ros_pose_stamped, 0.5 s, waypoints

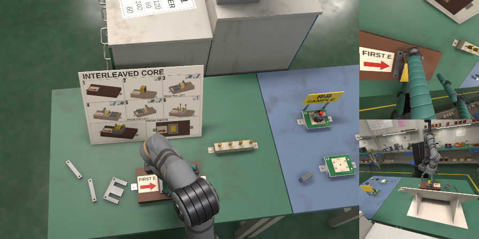R 398 -251 855, -19 -18 -97, 27 -95 13, 111. Base. Camera 211 92 2088, 23 -38 -89, -79 -61 5
pose: {position: {x: 0.3975, y: -0.2515, z: 0.8555}, orientation: {x: 0.983, y: 0.129, z: -0.105, w: 0.080}}
gripper: {position: 0.1113}
base: {forward: 0.0000, left: 0.0000, turn_left: 0.000}

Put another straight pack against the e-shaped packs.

pose: {position: {x: 0.4171, y: -0.2322, z: 0.8777}, orientation: {x: 0.978, y: 0.179, z: -0.077, w: 0.069}}
gripper: {position: 0.1153}
